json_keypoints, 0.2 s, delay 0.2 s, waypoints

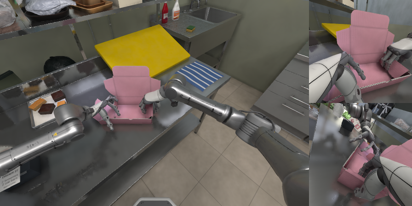R 590 27 882, 1 8 -100, 7 99 9, 34, tips 15 27 134, 25 77 135, 7 78 135, -11 45 63. L 549 198 900, -1 -64 -77, -100 0 1, 104, tips 6 30 124, 24 -53 133, 10 -146 110, -13 -146 106. Base. Head 0 49. Camera 132 2 1476, 66 0 -75, 0 -100 0
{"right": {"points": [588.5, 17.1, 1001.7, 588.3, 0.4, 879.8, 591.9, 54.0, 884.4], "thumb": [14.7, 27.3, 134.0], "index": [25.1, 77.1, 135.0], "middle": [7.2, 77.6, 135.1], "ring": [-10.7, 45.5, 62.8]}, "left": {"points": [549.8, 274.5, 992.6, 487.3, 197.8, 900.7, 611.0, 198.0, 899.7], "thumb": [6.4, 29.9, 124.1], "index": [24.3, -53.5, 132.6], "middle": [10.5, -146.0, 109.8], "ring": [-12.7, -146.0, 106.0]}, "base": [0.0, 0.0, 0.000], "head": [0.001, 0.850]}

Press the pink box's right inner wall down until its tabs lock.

{"right": {"points": [589.4, 16.6, 998.3, 588.0, 0.6, 876.5, 591.2, 53.0, 881.0], "thumb": [14.7, 28.1, 134.1], "index": [25.1, 77.5, 135.0], "middle": [6.3, 77.1, 135.5], "ring": [-10.8, 44.2, 67.1]}, "left": {"points": [535.4, 270.4, 981.0, 473.2, 193.4, 889.2, 596.9, 193.7, 888.5], "thumb": [5.8, 32.9, 122.0], "index": [24.0, -54.2, 132.9], "middle": [6.1, -140.4, 113.9], "ring": [-11.3, -142.6, 109.1]}, "base": [0.1, 0.2, 0.000], "head": [0.004, 0.850]}
